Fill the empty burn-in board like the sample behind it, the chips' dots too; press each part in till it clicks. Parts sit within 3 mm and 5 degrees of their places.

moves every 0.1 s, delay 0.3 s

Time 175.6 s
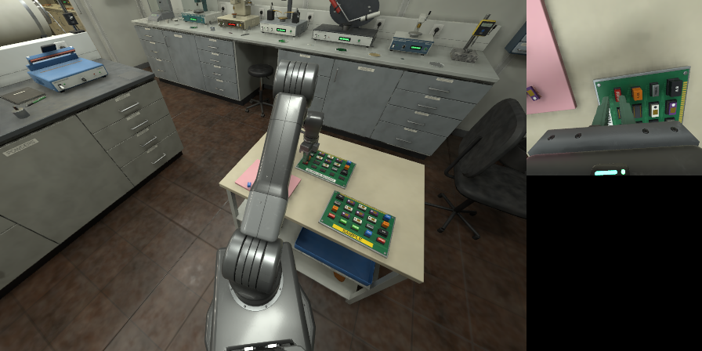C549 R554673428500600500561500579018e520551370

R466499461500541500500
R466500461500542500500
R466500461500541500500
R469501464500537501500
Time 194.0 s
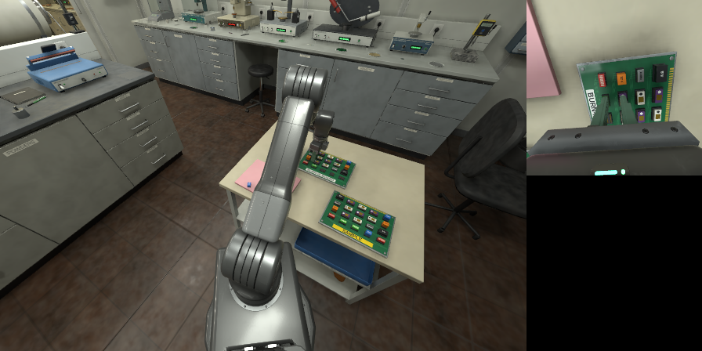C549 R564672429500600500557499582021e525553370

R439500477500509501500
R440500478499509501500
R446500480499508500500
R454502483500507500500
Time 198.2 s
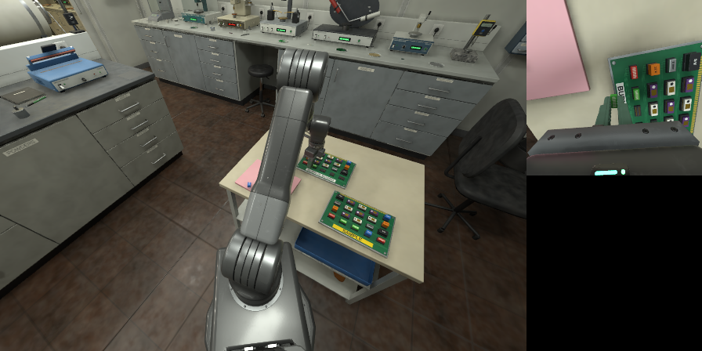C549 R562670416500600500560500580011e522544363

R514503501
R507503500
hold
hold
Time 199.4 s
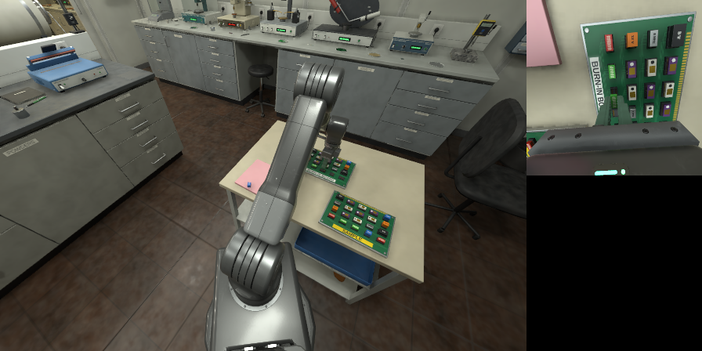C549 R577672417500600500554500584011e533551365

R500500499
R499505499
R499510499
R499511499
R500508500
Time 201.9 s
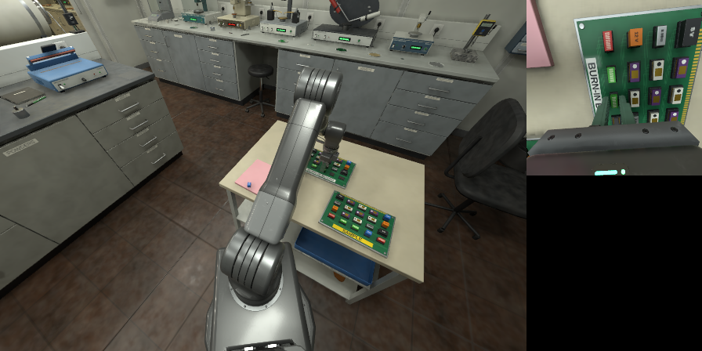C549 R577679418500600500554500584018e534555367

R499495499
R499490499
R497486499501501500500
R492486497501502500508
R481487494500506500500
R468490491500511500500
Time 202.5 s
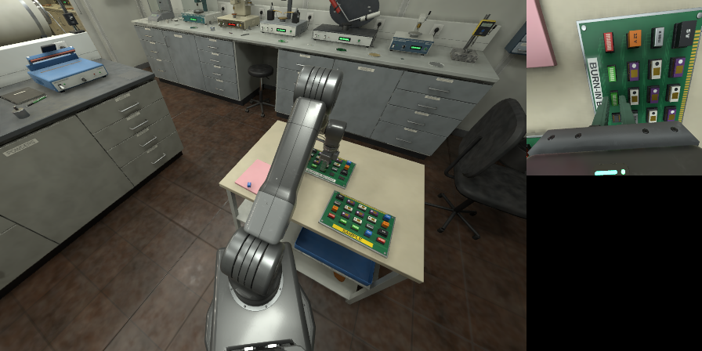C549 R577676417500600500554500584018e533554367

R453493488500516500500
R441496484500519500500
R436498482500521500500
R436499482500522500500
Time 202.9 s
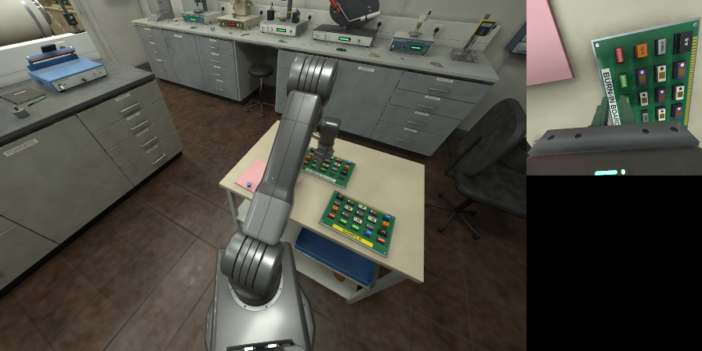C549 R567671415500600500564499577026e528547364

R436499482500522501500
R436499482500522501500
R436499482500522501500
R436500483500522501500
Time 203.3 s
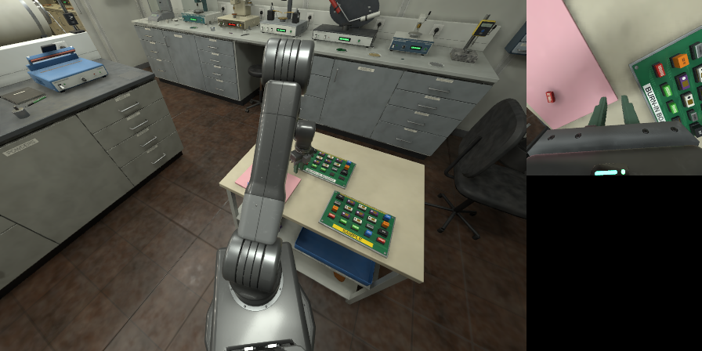C549 R540671408501600500585499553026e513538360

R437500483500522500500
R438500483500521500500
R443501484500519501500
R451503486500517501500
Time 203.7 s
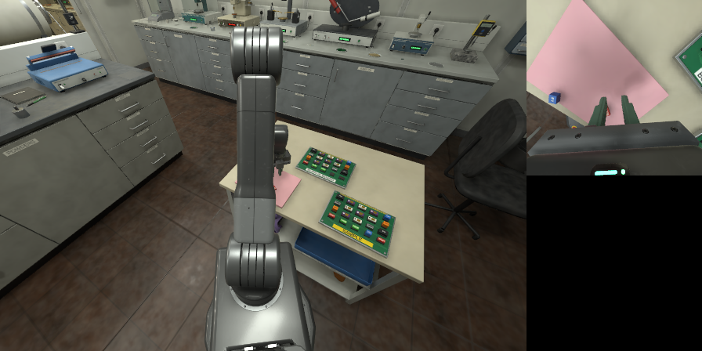C549 R512671400501600500597499523026e497533357

R464505489500513501500
R475507493500509501500
R486507496500505501500
R493506498500503501500
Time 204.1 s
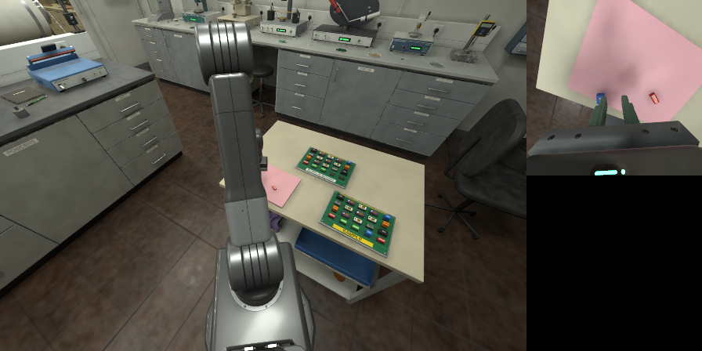C549 R489672394501600500600499496026e482531353

hold
R500500499500500500500
hold
R500500499
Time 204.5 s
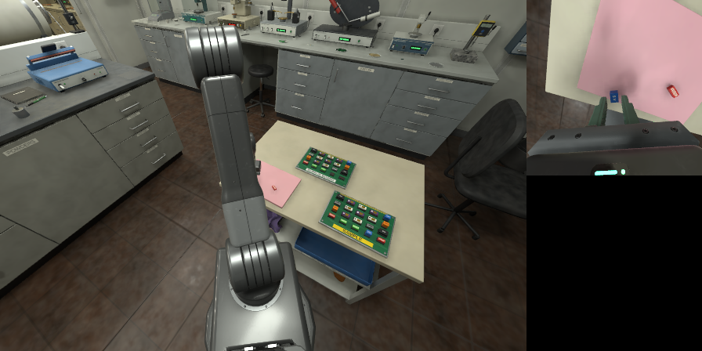C549 R483675393500600500599500488026e477532354

hold
hold
R501499499
R502500500
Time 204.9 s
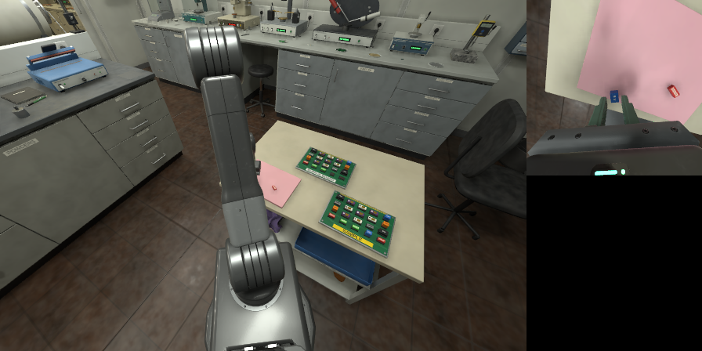C549 R483675393500600500599500489026e477532354

R501500500
hold
hold
hold
R500505499
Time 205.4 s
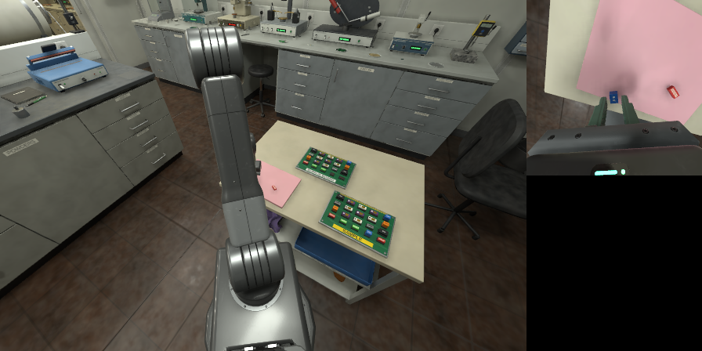C549 R484675393500600500599500489026e477533354

R500510499500499500500
R500511499
R500508499
R500504499
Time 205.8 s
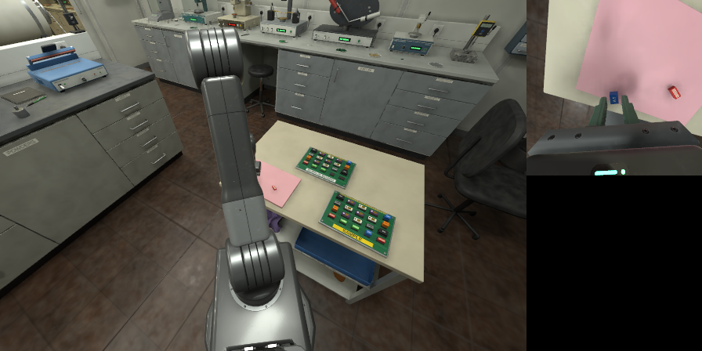C549 R484677393500600500599500489026e477533355

hold
R501500500
R501500500500500500474
hold
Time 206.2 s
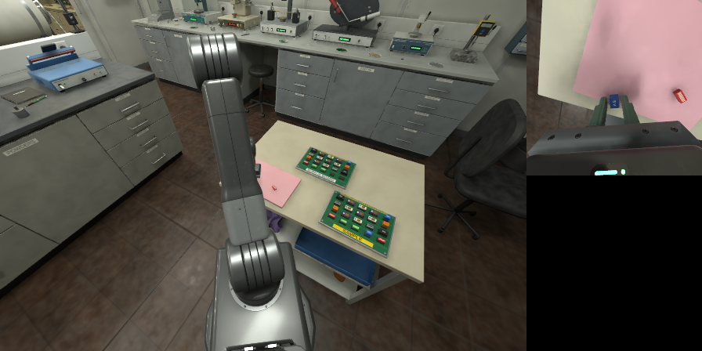C549 R484680393500600500599500490026e476536357

R500499499
hold
hold
hold
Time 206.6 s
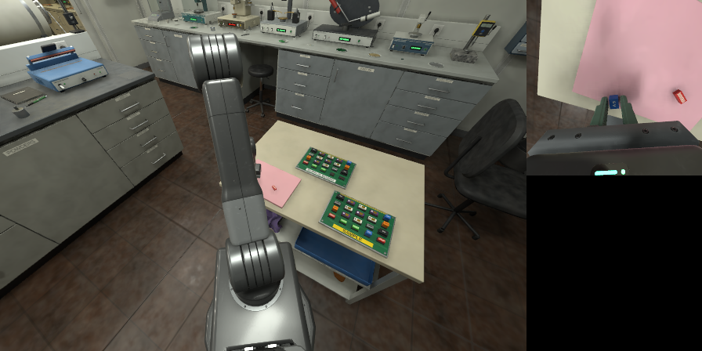C549 R484680393500600500599500490015e476536358

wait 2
R500494499
R501487499
R503483500
R507482501500498500500
R518484502500494500500
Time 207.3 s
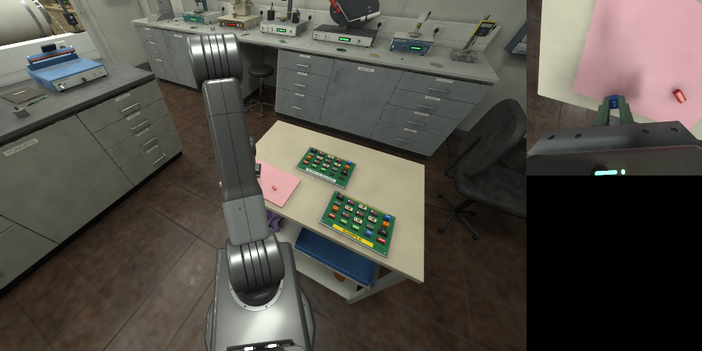C549 R484679393500600500599500490015e476535357

R530488504500491500500
R545492508500487500500
R556495510500483500500
R562497510500481500500
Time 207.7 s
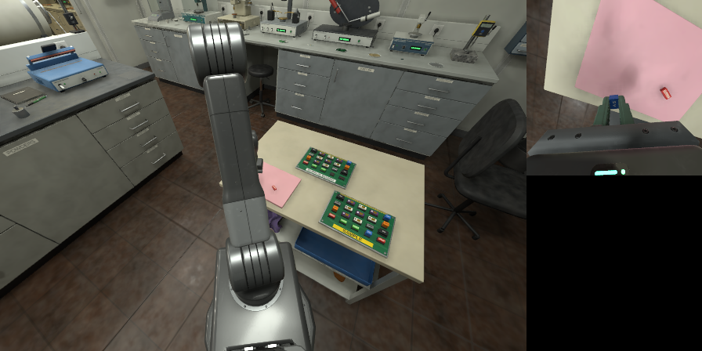C549 R488672394500600500600500494015e480531352

R563499510500481499500
R562499510500481499500
R561499510500481499500
R562500510501481499500
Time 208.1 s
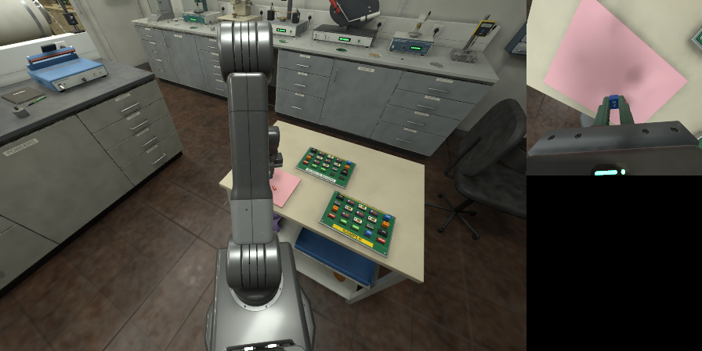C549 R510670398499600500599501517015e494531354

R562500510501481499500
R561499510500481499500
R561499510500481499500
R561500510500481500500
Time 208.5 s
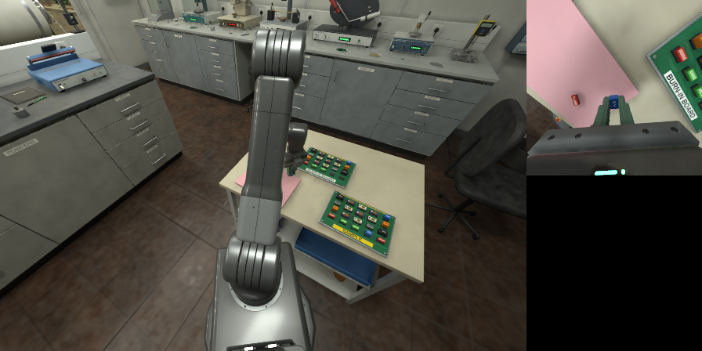C549 R537669402500600500590500544015e510534357

R560500510500481500500
R554500509501483499500
R546500507501486499500
R534502505500489499500
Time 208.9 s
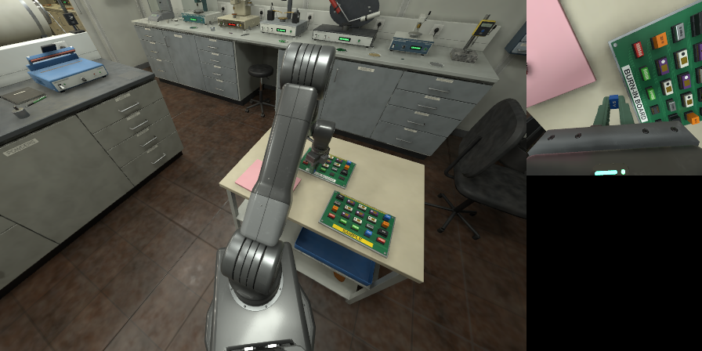C549 R563670407499600500574501568015e525541359

R523504504500492499500
R513504502
R506502500500498500500
R501501500500499500500
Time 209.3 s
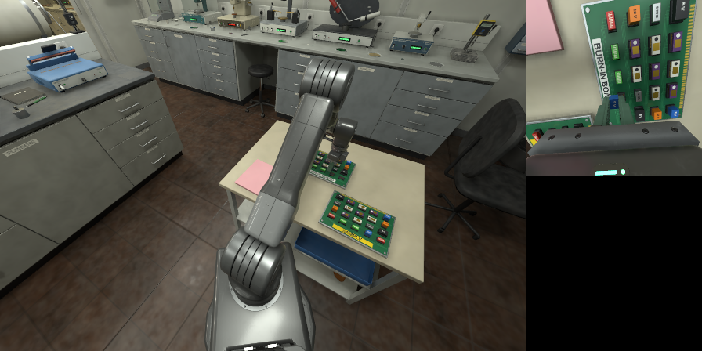C549 R584670410500600500557500582015e537549361

hold
R499499499
hold
hold
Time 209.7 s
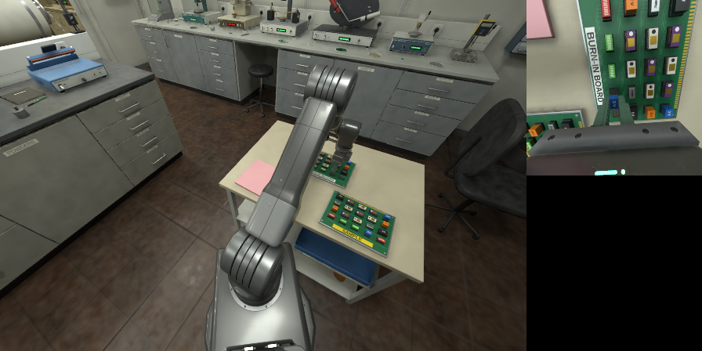C549 R588672411500600500554500584015e539551362

hold
hold
R498499499
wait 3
R500504499
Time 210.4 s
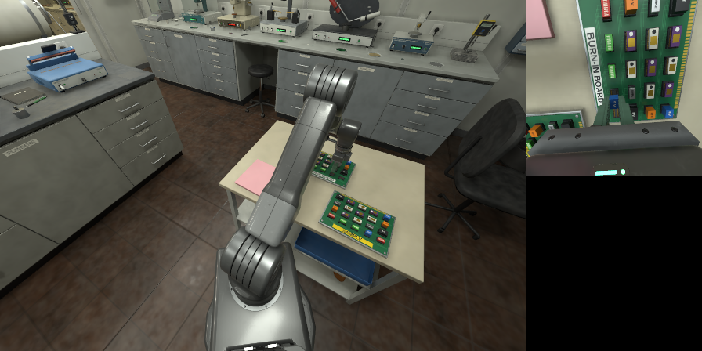C549 R587672411500600500554500584015e539551362

R500510499
R499511499
R499508500
R499505499
R499505499
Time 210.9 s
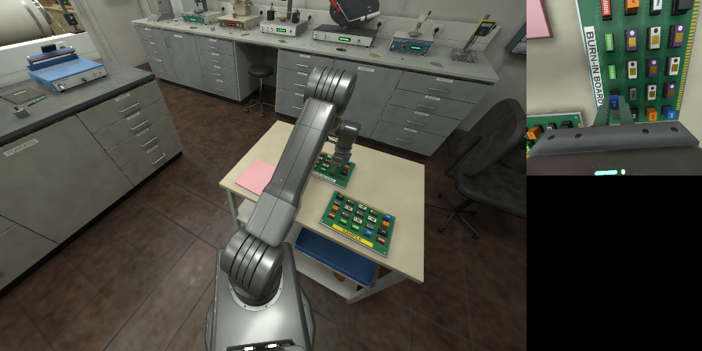C549 R587674411500600500554500584015e539553363

R499507499
R499510499
R500513499
R499517499
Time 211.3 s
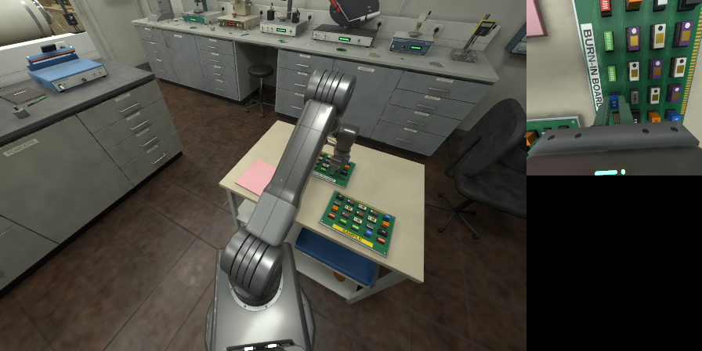C549 R587678411500600500554500584015e540554364

R499518499
hold
hold
R499508499
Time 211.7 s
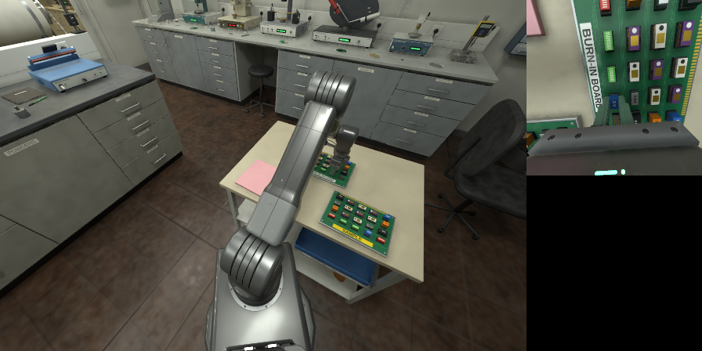C548 R588678412500600500554500584015e541556365

R499500499500500500510
R499499499500500500507
hold
hold
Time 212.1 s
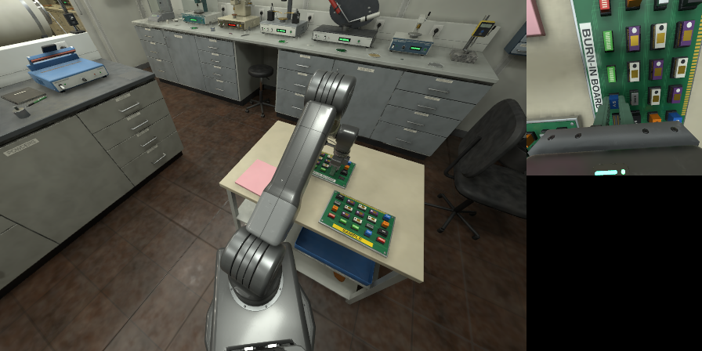C549 R588678411500600500554500584015e541555365

hold
R499498499
hold
hold
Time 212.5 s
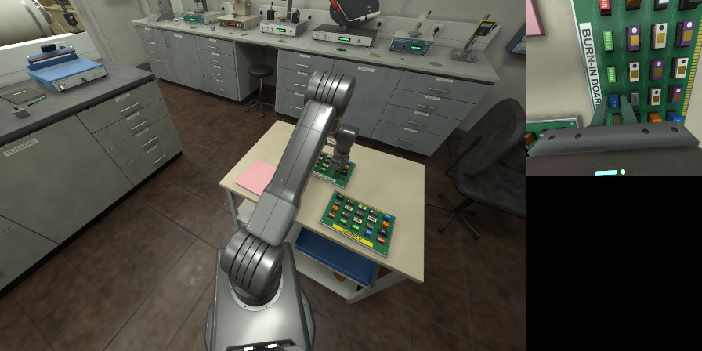C549 R587678411500600500554500584022e540555364

R500499499
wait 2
R499495499
R499490499
R497487498
R492487497500502500500
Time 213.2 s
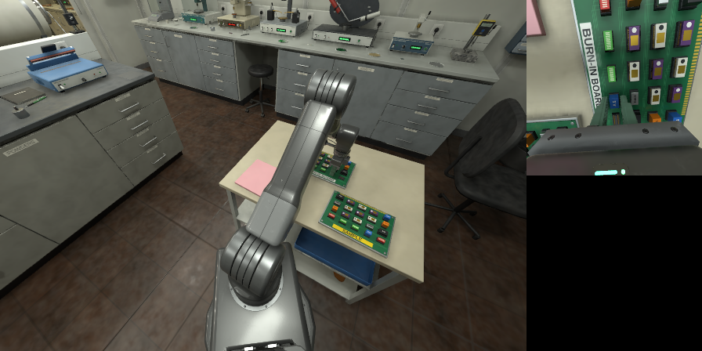C549 R587678411500600500554500584022e540555364

R482488494500504500500
R470490491500506500500
R456493487500508500500
R445496484500511500500
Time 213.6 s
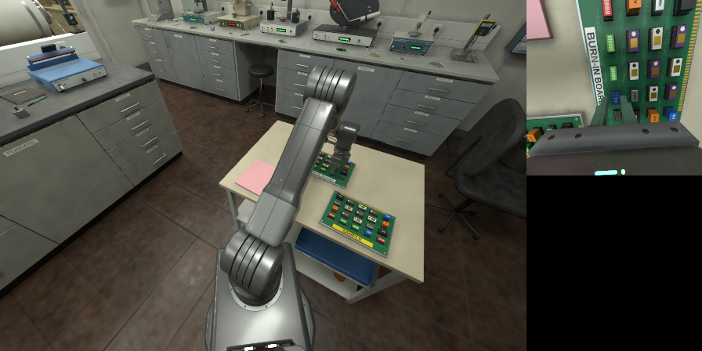C549 R586674410500600500555500584022e538551362

R441498482500512500500
R440499481500512500500
R440499481500512500500
R440499482500512501500
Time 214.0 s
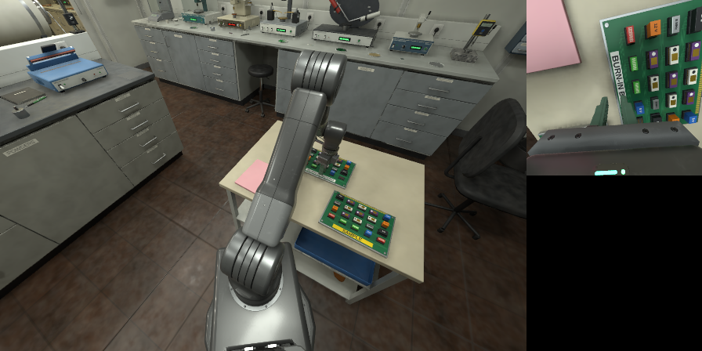C549 R568671406500600500565500576022e528542359

R441499482500512501500
R442500482500511500500
R447501483500510500500
R454503486500509501500
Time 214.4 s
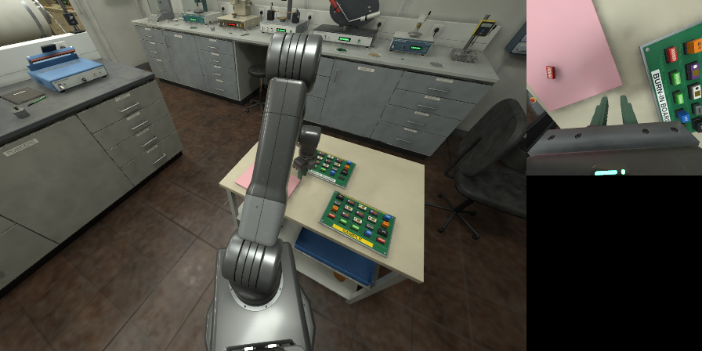C549 R543671398500600500577499563022e514534356

R466505490500507501500
R477507493500505501500
R487507495500503501500
R493506497
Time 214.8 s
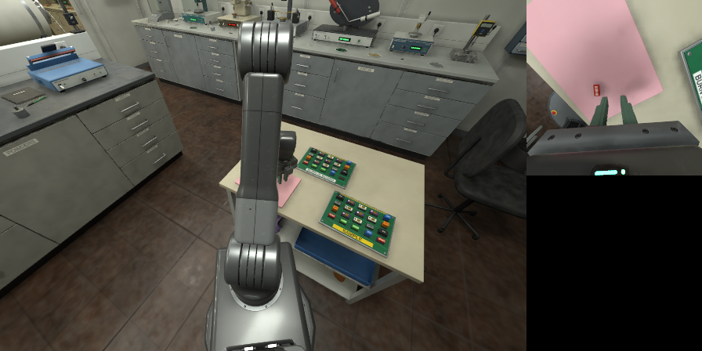C549 R520671391501600500586499551022e500530354

hold
R499500499500500500500
hold
hold
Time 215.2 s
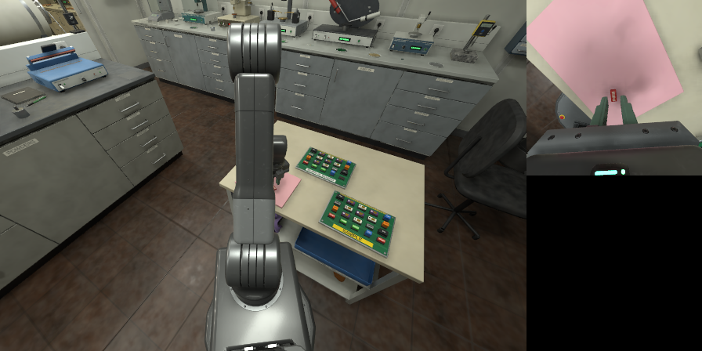C549 R513674389500600500589500546022e496531355

hold
hold
R501500499
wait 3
R500506499
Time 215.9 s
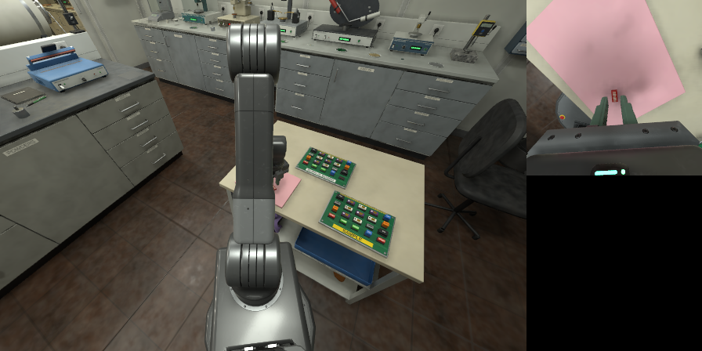C549 R513675389500600500589500546022e496531355

R500512499
R500513499
R500509499
R500505499
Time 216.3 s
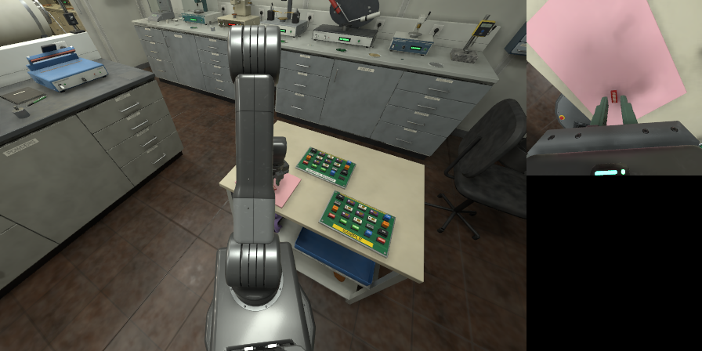C549 R513677389500600500589500546022e496532356

hold
hold
R500499500500500500478
hold
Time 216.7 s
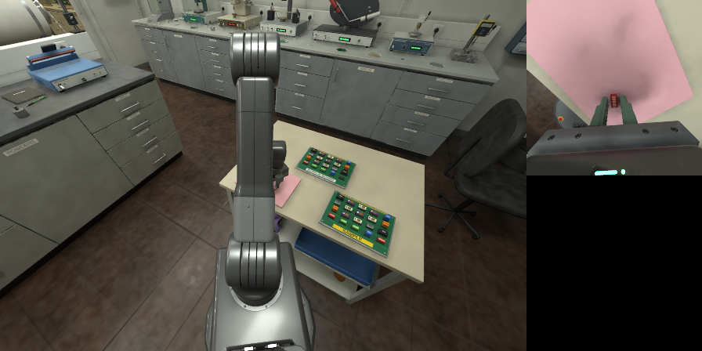C549 R513680389500600500589500546022e496535360

hold
hold
hold
hold
hold
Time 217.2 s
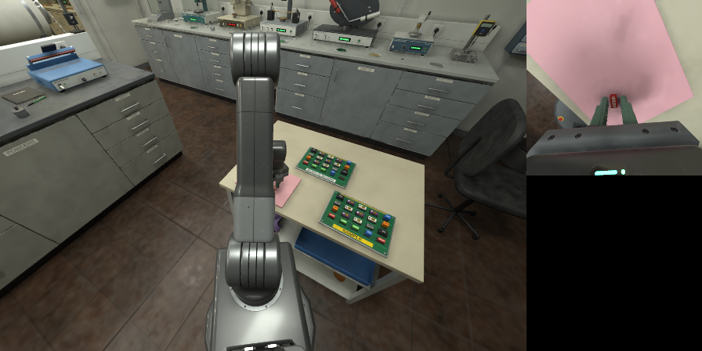C549 R513680389500600500589500546014e496535360

hold
R500493499
R500487499
R502483499
R506482500500499500500
R517484502500497500500
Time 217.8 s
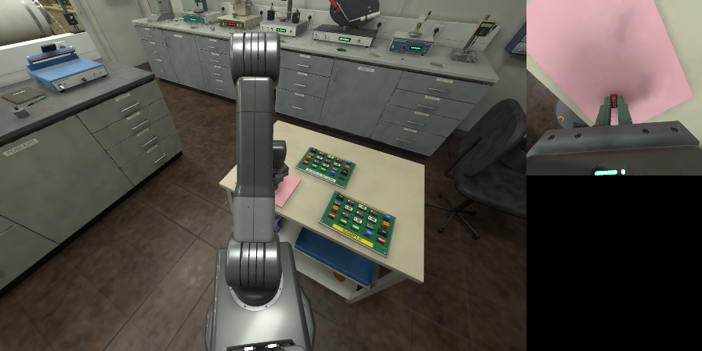C549 R513679389500600500589500546011e496535359

R528488505500495500500
R542492508500493500500
R552495509500491500500
R557498509500490499500
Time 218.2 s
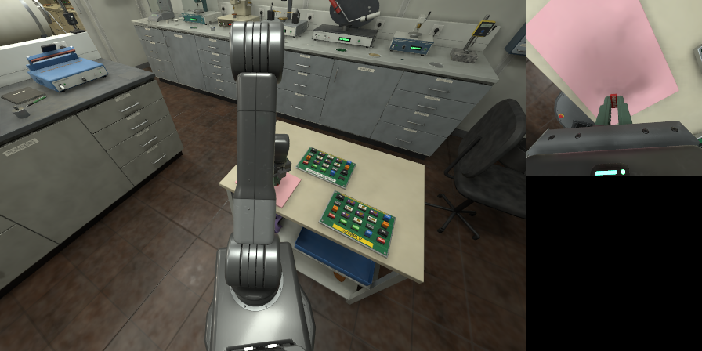C549 R517672390500600500588500548011e499530354

R558499509500490499500
R558499509500490499500
R557499510500490499500
R557499509500490499500
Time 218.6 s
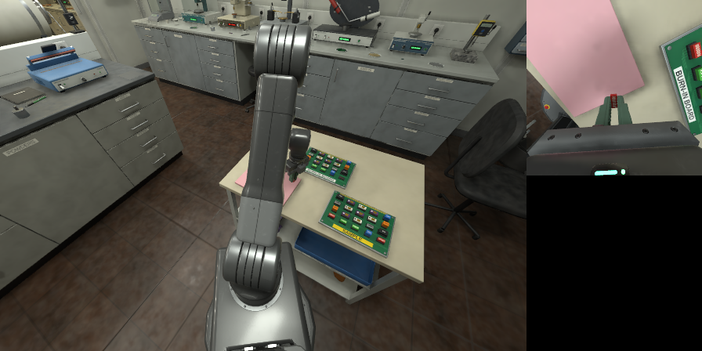C549 R538670394499600500581500559011e511532354

R557499509501490500500
R557499510501490500500
R555499510500490499500
R550500508500491499500
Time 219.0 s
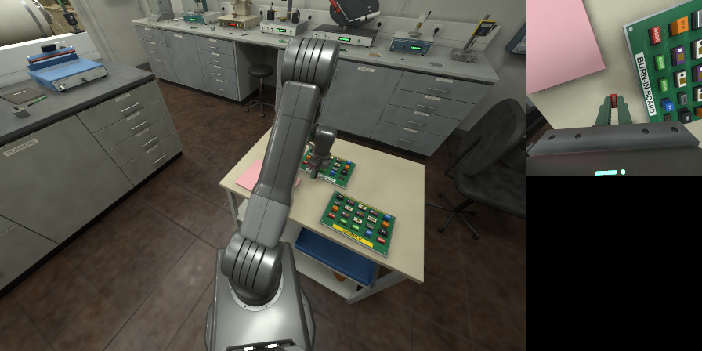C549 R563670398500600500571500570011e526538356

R543501506500492499500
R532503505500494499500
R522504504500496500500
R512503502501498500500
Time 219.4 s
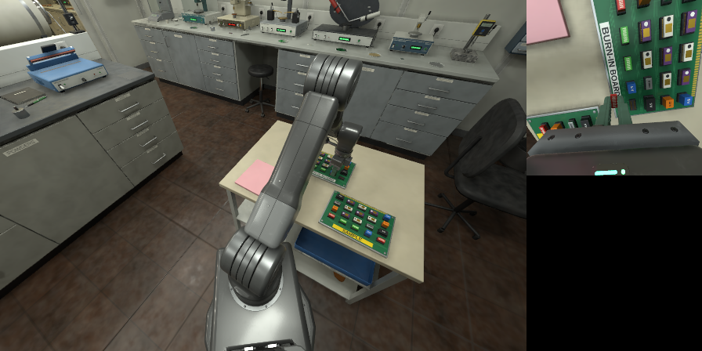C549 R587670402500600500560500580011e539546357

R505502500501499499500
R501501499
hold
hold
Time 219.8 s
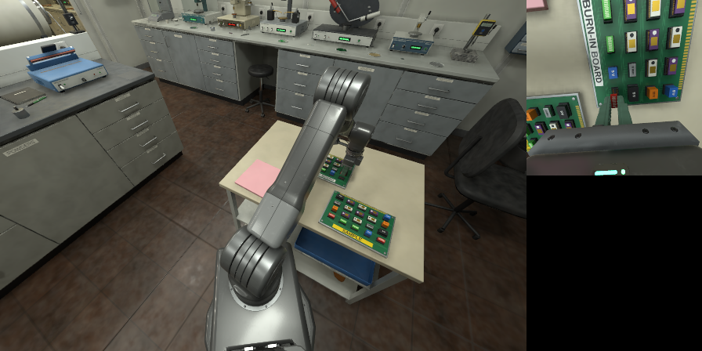C549 R597672404499600500554500584011e545552358

hold
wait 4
R499505499
R499511499500499500500
R499511500
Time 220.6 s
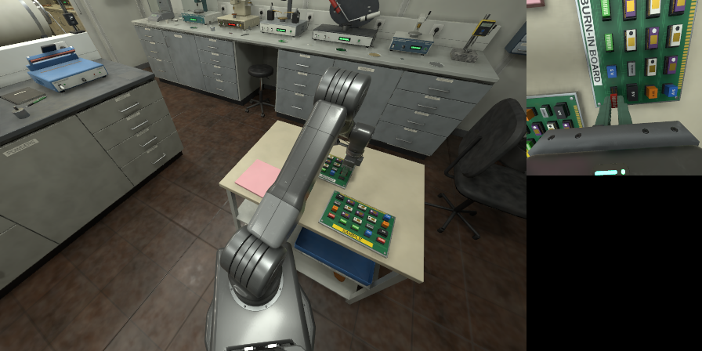C549 R598672404500600500554500584011e545552358

R500507500
R499506499
R499506499
R499507499
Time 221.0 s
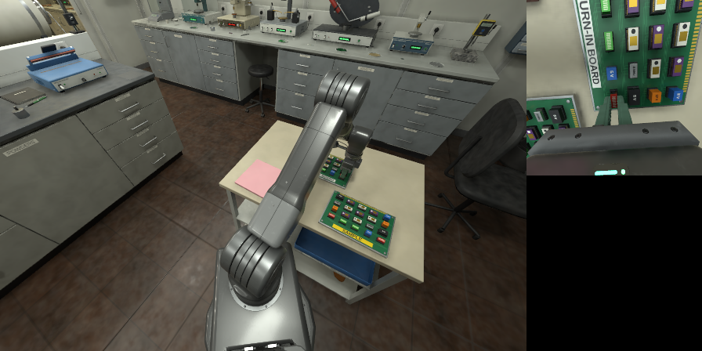C549 R598676404500600500553500585011e546554360

R500509499
R500513499
R500517499
hold
